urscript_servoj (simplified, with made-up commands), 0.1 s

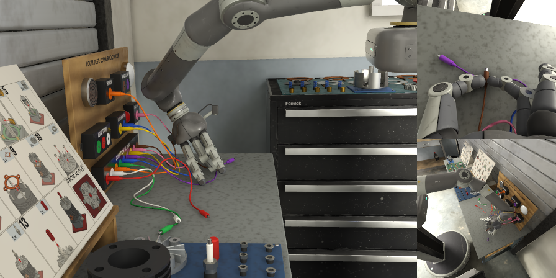R joints -18 92 -53 66 -96 -101 76, 545 -102 10, -57 3 -82, -12 99 12, 3, tips 0 -15 158, 30 113 167, 0 12 160, -30 116 164. Torso joints 903. Base. Camera 275 1131 411, 22 -94 -24, -97 -22 -3
servoj([-0.3121, 1.6048, -0.9200, 1.1462, -1.6725, -1.7591, 1.3346])
rq_move(250)
set_thumb([0.000, -0.015, 0.158])
set_index([0.030, 0.113, 0.167])
set_middle([0.000, 0.012, 0.160])
set_ring([-0.030, 0.116, 0.164])
set_torso([0.903])
set_base([0.000, 0.000, 0.0000])

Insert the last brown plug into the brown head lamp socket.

servoj([-0.3176, 1.5969, -0.9239, 1.1591, -1.6760, -1.7593, 1.3321])
rq_move(255)
set_thumb([0.000, 0.008, 0.141])
set_index([0.030, 0.105, 0.172])
set_middle([0.000, -0.024, 0.132])
set_ring([-0.030, 0.109, 0.169])
set_base([0.000, 0.000, 0.0001])
